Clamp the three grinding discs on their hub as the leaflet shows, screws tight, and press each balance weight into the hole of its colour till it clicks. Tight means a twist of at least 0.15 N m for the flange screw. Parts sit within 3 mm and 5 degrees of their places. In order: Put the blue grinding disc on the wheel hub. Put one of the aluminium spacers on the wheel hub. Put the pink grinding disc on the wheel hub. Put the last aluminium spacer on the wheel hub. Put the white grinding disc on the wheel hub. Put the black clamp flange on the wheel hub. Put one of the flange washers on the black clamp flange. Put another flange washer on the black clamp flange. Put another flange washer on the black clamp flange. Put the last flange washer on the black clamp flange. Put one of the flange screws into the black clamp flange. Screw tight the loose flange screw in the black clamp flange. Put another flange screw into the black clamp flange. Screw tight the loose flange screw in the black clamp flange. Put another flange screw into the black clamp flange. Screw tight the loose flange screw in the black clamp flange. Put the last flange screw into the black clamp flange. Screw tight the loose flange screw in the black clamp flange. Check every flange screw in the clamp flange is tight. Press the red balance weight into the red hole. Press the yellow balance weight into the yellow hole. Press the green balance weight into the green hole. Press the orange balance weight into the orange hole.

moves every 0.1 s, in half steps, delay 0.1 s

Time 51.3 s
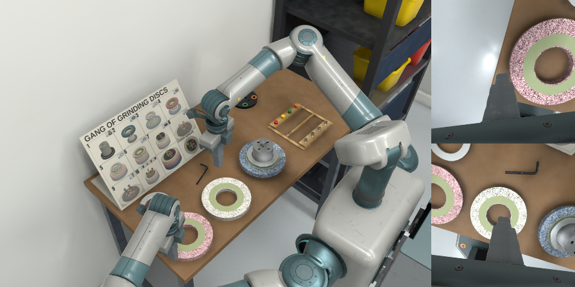C547 R492781482501600500551499586000e556698530 L459808416500600501535499594000e440737333

R441600439501480503500 L502498501
R447602442501480503500e422568454 L503498499
R451596446501482503500e430564453
R461576458499486502500
R472554470499490502500
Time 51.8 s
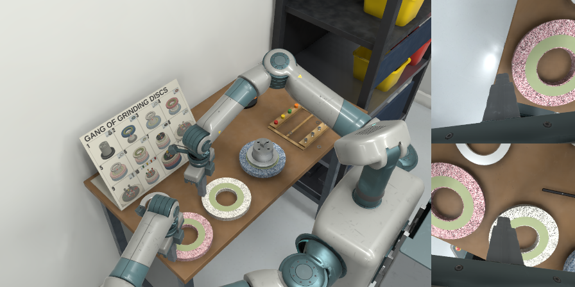C547 R480801469501600501539499592000e542710522 L459808416500600500535500594000e440737333

R487530487
R496512494
hold
hold
hold
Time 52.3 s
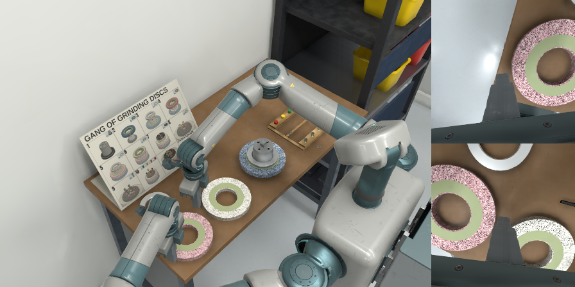C547 R476808465501600500535500594000e538715518 L459808416500600500535500594000e440737333

R502498501
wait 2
R504498504 L504498502
R506498505
hold
L504496502
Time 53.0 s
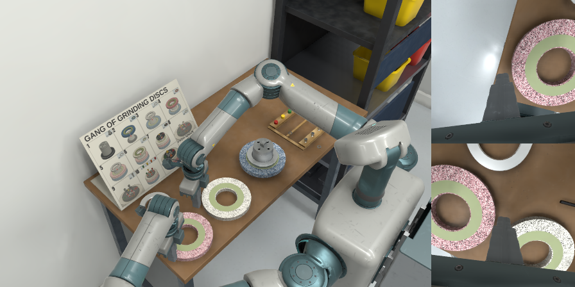C547 R476808466501600500535500594000e538715518 L459808416500600501535499594000e440737334

hold
hold
hold
R504516497 L504516502
R505534494 L504534504
R504548493 L504550504
